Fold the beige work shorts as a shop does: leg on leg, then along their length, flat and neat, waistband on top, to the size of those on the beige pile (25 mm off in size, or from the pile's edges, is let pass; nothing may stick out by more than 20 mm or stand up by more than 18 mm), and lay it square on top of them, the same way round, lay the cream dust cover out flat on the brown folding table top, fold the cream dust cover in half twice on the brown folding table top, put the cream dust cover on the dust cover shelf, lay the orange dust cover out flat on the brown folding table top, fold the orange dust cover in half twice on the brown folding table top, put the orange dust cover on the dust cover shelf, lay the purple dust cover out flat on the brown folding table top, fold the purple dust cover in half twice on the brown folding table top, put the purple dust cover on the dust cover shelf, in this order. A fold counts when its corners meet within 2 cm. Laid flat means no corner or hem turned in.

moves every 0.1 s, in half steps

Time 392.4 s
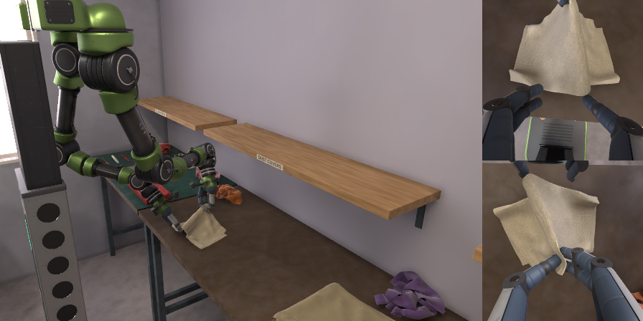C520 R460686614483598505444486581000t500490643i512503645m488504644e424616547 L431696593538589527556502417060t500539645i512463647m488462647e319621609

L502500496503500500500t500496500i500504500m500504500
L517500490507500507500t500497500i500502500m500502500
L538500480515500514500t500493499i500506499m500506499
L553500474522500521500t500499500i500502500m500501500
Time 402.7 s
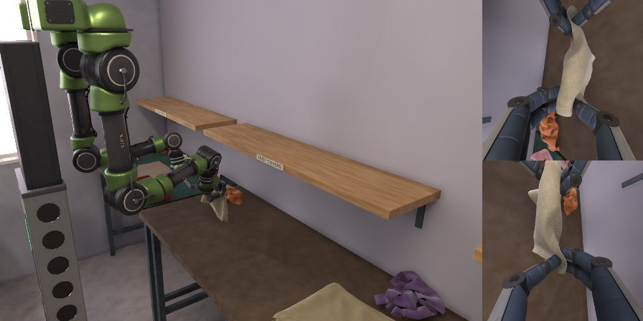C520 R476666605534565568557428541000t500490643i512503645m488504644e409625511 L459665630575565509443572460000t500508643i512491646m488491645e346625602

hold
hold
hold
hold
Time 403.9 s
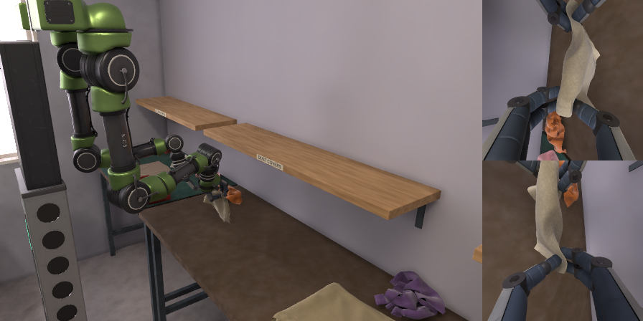C520 R478667605538571560561433541000t500490643i512503645m488504644e412625515 L462667631578561516447577464000t500508643i512491646m488491645e346625602

R515506511477512506500 L510514507521486488500
R515506511477512506500 L512514506521486488500t500492496
R515506511477512506500 L513512508519488489500
R515506511477512506500 L513512508518488487500
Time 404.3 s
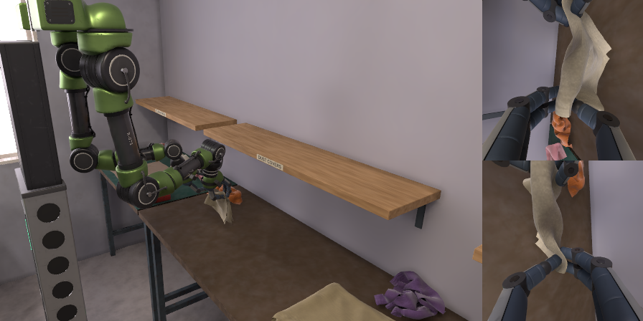C520 R481668607538579548567440545000t500490643i512503645m488504644e417624522 L464669633580554528454584469000t500507643i512491646m488491645e343625602

R513506511477512506500 L513512508518488487500
R509506509 L510510503513490491500
R505502504490506503500
hold
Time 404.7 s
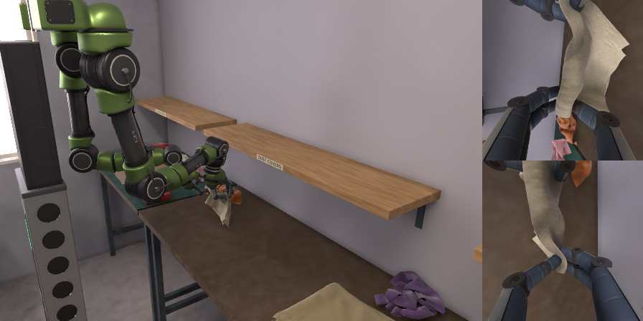C520 R483669608538584538570447547000t500490643i512503645m488504644e421623527 L466671634581547536460588474000t500507643i512491646m488491645e343625602

L499498498
hold
hold
hold
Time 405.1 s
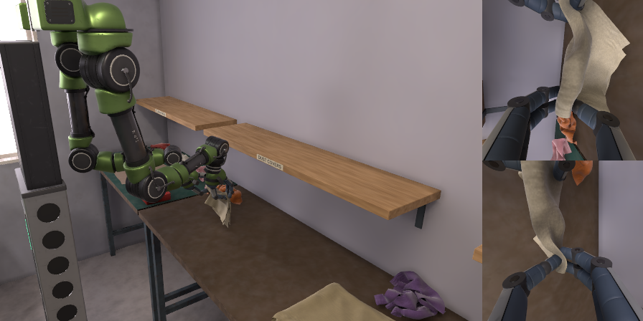C520 R483669608538585537571447547000t500490643i512503645m488504644e421623528 L466671634581547537461588474000t500507643i512491646m488491645e343625602

hold
L498498501
hold
L498498501
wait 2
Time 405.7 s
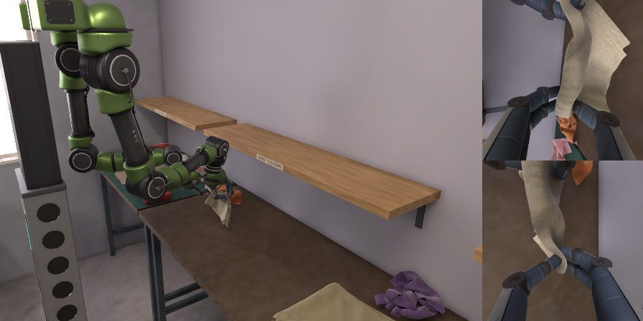C520 R483669608538585537571447547000t500490643i512503645m488504644e421623528 L466670634581547536461588474000t500507643i512491646m488491645e343625602

hold
R497496500 L500508500
R497494500 L500518500
R496492501 L502526499
L500530497
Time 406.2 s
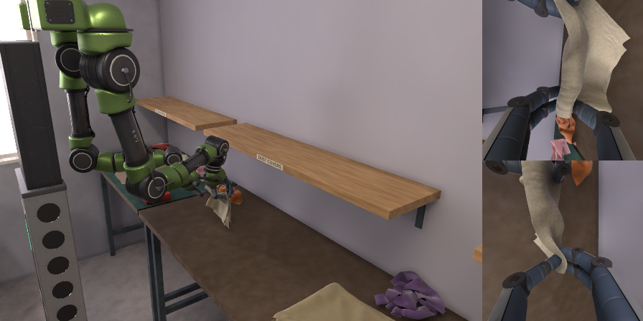C520 R483669608538585537571447547000t500490643i512503645m488504644e421623528 L466673635581547536461588474000t500507643i512491646m488491645e343625602

R490502497 L495528494
R484510492503500500500 L487526489
R478518486 L482524489500502500500
R475522483 L479524485
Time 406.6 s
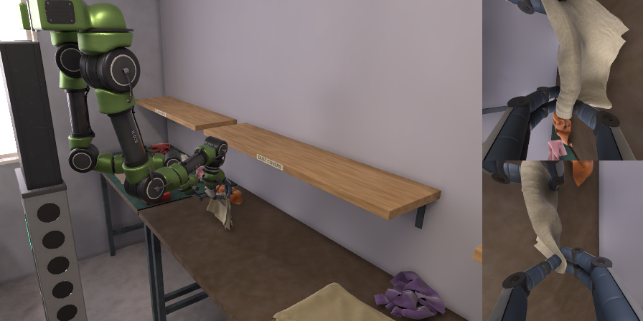C520 R481670608538584538571447546000t500490643i512503645m488504644e420623527 L465677634581547536461588474000t500507643i512491646m488491645e342625602

R474524482501498502500 L478524486
R475524483 L479524485
R475524483 L481524487500502500500
R475524483 L481524487
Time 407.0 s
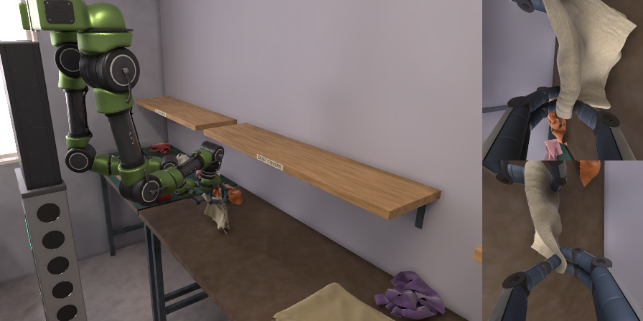C520 R477674605537584538571447547000t500490643i512503645m488504644e417624523 L462681632581547536460588474000t500507643i512491646m488491645e340625602

R475526483503498500500 L478524486499502498500
R474528482 L477526485499504498500
R473530480504498502500 L477526485
R473530480504498502500 L479526485499504498500
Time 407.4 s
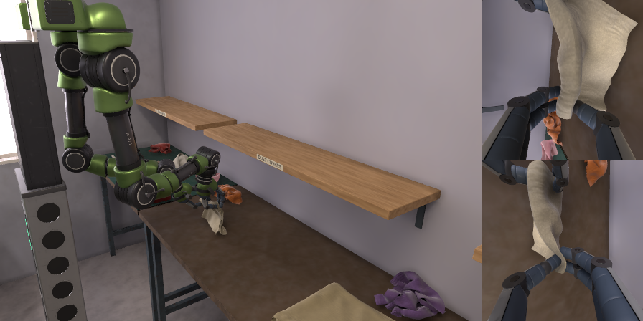C520 R474678603537584540571447547000t500490643i512503645m488504644e414625519 L459685630582546534461588474000t500507643i512491646m488491645e337625601

R473530480504498502500 L479526485499504498500
R473530480504498502500 L478528486497504500500
R472532481504496502500 L478528486497504500500
R472532481504496502500 L478528486497504500500
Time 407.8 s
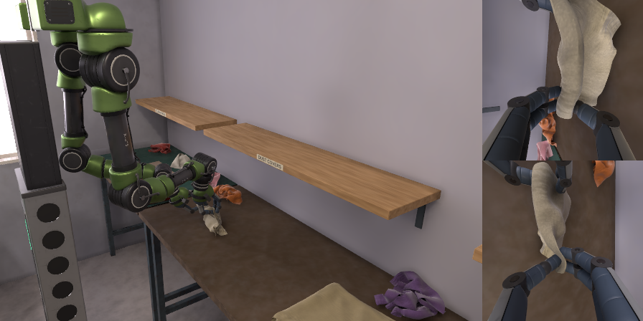C520 R469683600535584542571447546000t500490643i512503645m488504644e411625515 L456690627583547532460588474000t500507643i512491646m488491645e335624601

R470532480506496501500 L477524485497506500500
R470530480507496500500 L475524483496506501500
R469530478508496497500 L475522483496506501500
R469530478508496497500 L475522483494506502500
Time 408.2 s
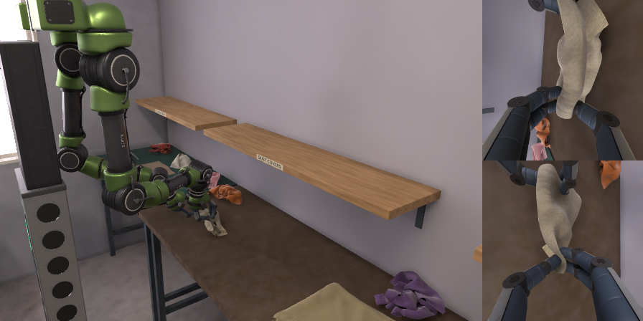C520 R465688597534582545570446546000t500490643i512503645m488504644e408625510 L452694625583547529460588473000t500507643i512491646m488491645e332624600

R469532478508496497500 L475522483494506502500
R469532478509496496500 L474522484494506502500
R469532478509498496500 L474522484494506502500
R469530478509498496500 L474520484
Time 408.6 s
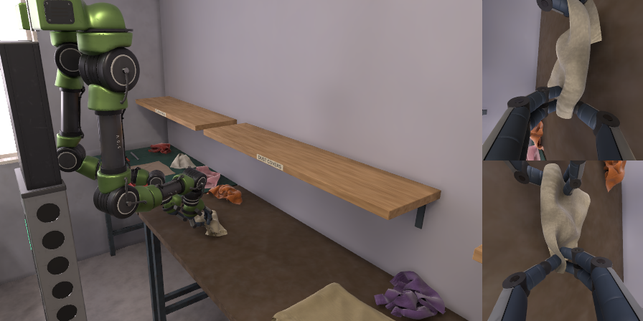C520 R460693594535580550568442545000t500490643i512503645m488504644e404625505 L449697623584549524458586472000t500507643i512491646m488491645e330624600

R469530478509496496500 L475520483494506502500
R468532476509496496500 L475520483
R468528479510496493500 L473518483494504505500
R468526479510498490500 L473514483495502506500
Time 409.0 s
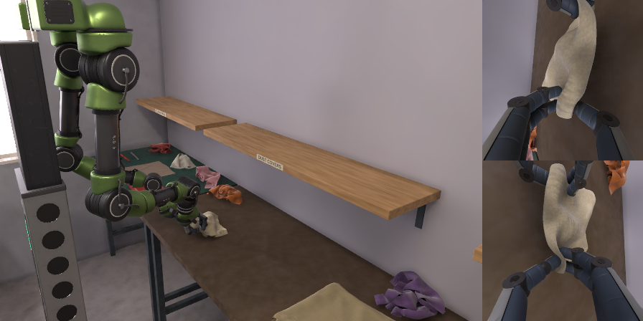C520 R456698591536576554566438543000t500490643i512503645m488504644e400624499 L445701620584551521456585471000t500507643i512491646m488491645e328623599

R469522481511500487500 L473510483496502508500
R470522480511500485500 L473508483496500508500
R470522480511500485500 L474508482496500508500
R470520480510500483500 L474508482493500507500
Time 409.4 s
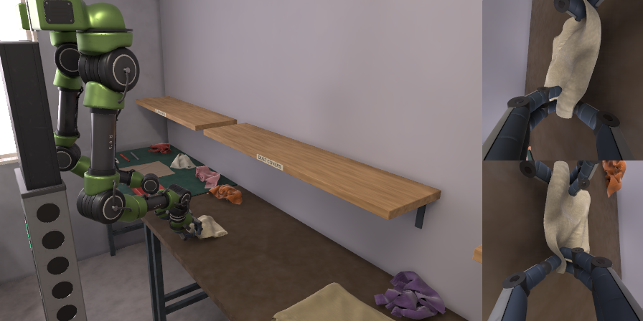C520 R451702588541570558561431540000t500490643i512503645m488504644e397623492 L441702617582555519452582469000t500507643i512491646m488491645e326623599

R469520478510500483500 L474508482493500507500
R470520480511500485500 L474508484493500507500
R479514485i500492497
hold
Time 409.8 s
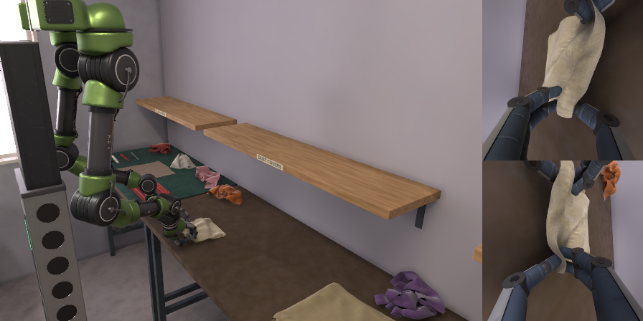C520 R447705585547563562555424536000t500490643i512503645m488504644e396621486 L437704615579558517449579466000t500507643i512491646m488491645e324622599

R495502496 L495500496
hold
Rt500507497m500496498 L499500498
hold
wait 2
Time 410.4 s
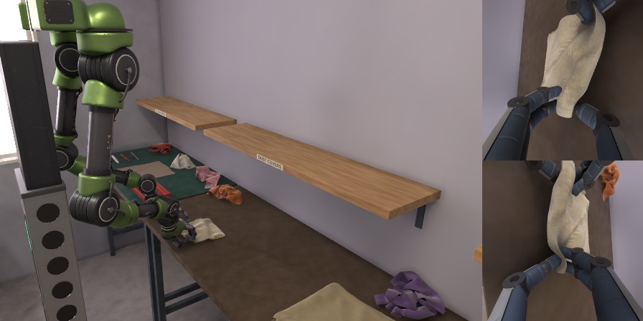C520 R447705585547562562554424535000t500490643i512503645m488504644e396621485 L436704615579559517449579466000t500507643i512491646m488491645e323622599

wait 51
Rt500504499i500496498m500500499 Lt500495498i500505498m500504498
Rt500496501i500507500m500509502 Lt500505501i500496500m500496500
Rt500488502i500517501m500517502 Lt500514502i500488501m500488501
Rt500486502i500519501m500517502 Lt500516502i500486501m500486501
Rm500512501 Li500490501m500490501
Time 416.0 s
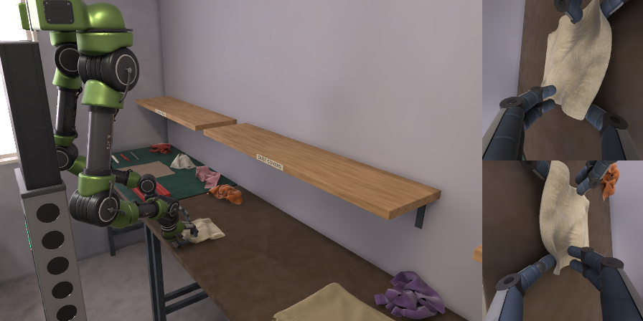C520 R447705585547562562554424535023t500479645i512518646m488519646e396621485 L436704615579559517449579466024t500521645i512480647m488480646e323622599

hold
hold
Rt500497501 Li500499500
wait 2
R494498495t500496501 L492496496
R485494486 L480494490
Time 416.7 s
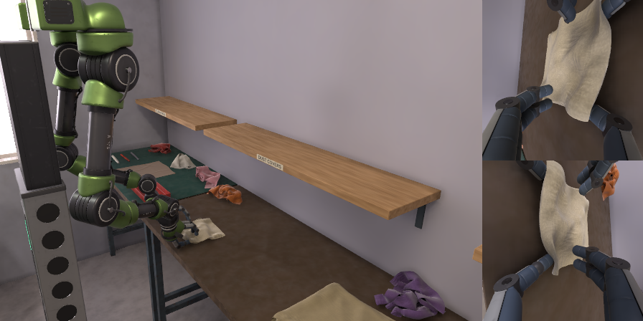C520 R447705585547562562554424535029t500477645i512523646m488523646e396621485 L436704614579559517449579466030t500524645i512477647m488478646e323622599

R479490481 L468490483
R475488476t500496501 L462490481
R475486476t500498501 L462488481
R475486476t500501500 L460490482
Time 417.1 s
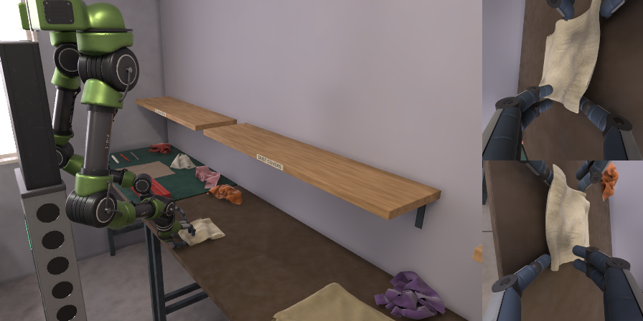C520 R443703582547563562554424535033t500473646i512523646m488523646e395620481 L431703612579559517449579466030t500524645i512477647m488478646e318621599

R475488476 L462488481
R474488477t500502499 L460490482
R480484475501498502500 L462484485498502501500
R485480476501496504500 L461480491495502506500
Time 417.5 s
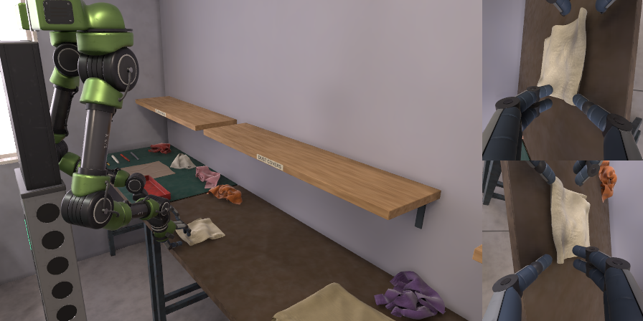C520 R439701578547563562554424535031t500475645i512523646m488523646e395618476 L425701609579559517448579466030t500524645i512477647m488478646e312618600

R492476476500494510500 L464476494491504509500
R495474476501492512500 L463474497490504510500
R498472477499492513500 L464474499489504508500
R498472477499492513500 L466472500487504509500
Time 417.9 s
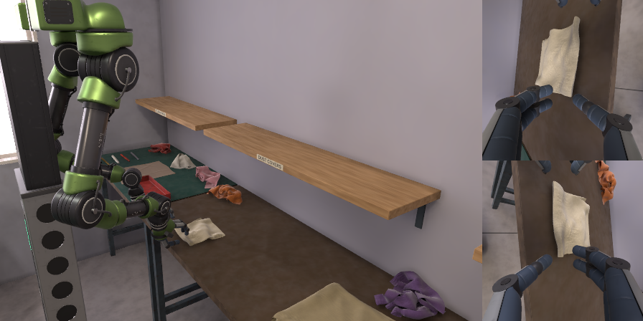C520 R438698574541565564557427537031t500476645i512523646m488523646e390616474 L419697608576563512444574463030t500524645i512477647m488478646e307616597

R518472487495496514500 L483472515489502513500
R543474498488502514500 L509474536492498520500
R570474511482506513500 L533476555495494524500
R585476518478508514500 L547476568496492528500
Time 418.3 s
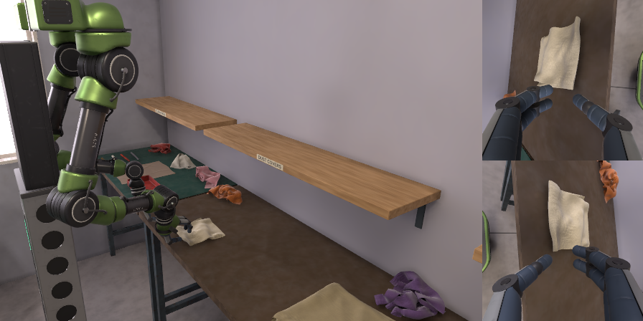C520 R443693573536571561562433541031t500476645i512523646m488523646e385617479 L418693612570570509438567459030t500524645i512477647m488478646e311617593

R590476521476508515500 L552476571497492530500
R590476521473508514500 L553476573497492530500
R588474523473510514500 L552474571497490530500
R587474521475510513500 L550474572497490530500
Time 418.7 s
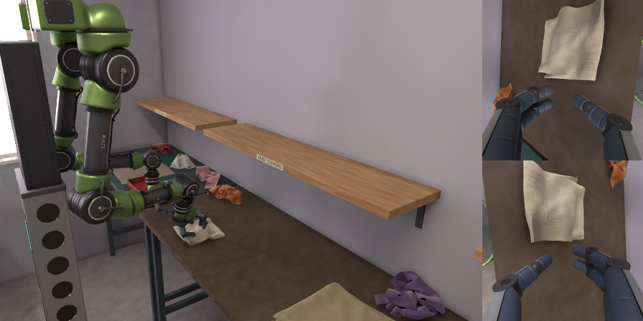C520 R457690576532581550569444546031t500476645i512523646m488523646e393623494 L426690624558581510430556455030t500524645i512477647m488478646e326623595

R587474521475510513500 L549474571497490530500
R586476519475510513500 L549474571497492527500
R569480517481508511500 L540480555498494521500
R543486508487504507500 L525486534
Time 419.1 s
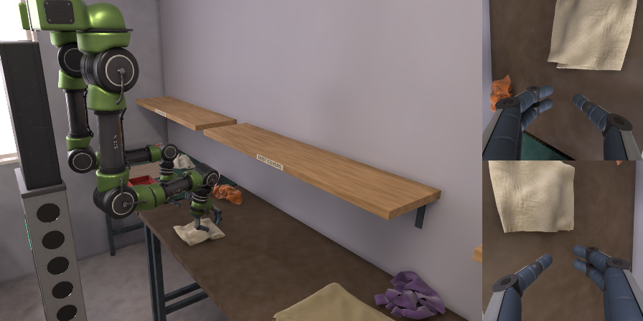C520 R470687579528588537575455549031t500476645i512523646m488523646e405625507 L434686634545588511425545451030t500524645i512477647m488478646e343625601

L509492513500498507500
L500496503500498503500
hold
hold
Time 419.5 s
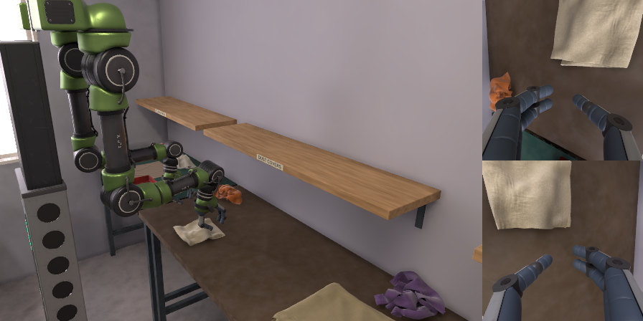C520 R472686579527590535576458550031t500476645i512523646m488523646e407625510 L435686636543590511424542450030t500524645i512477647m488478646e346625602

hold
hold
R500500503
R498502501 L499500498
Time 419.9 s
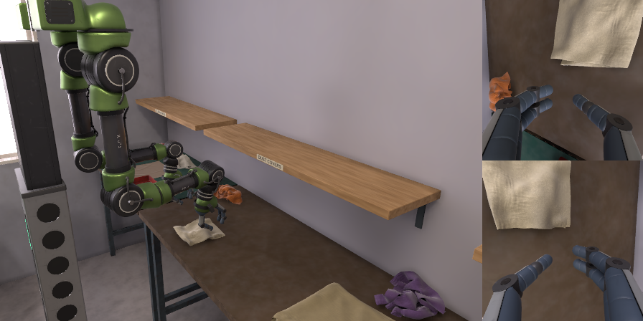C520 R472686579527590535576458550031t500476645i512523646m488523646e407625510 L435686636542590511424542450030t500524645i512477647m488478646e346625602

hold
L499500498
hold
hold
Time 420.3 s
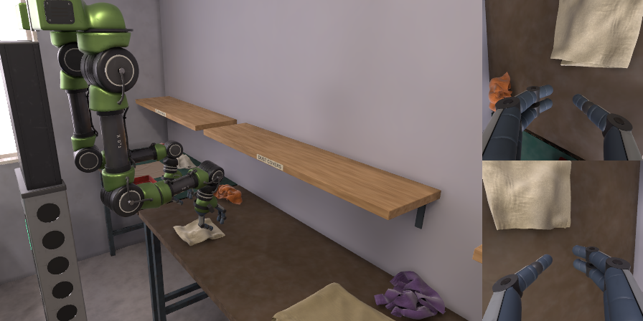C520 R472686579527590535576458550031t500476645i512523646m488523646e407625510 L435686636542590511424542450030t500524645i512477647m488478646e346625602

R507504503508490497500t500501500i500499500m500499500
R511508505517478493500t500504500i500495500m500496500
R516514505522470489500 L499498498
R517516507525466487500t500504500i500495500m500496500
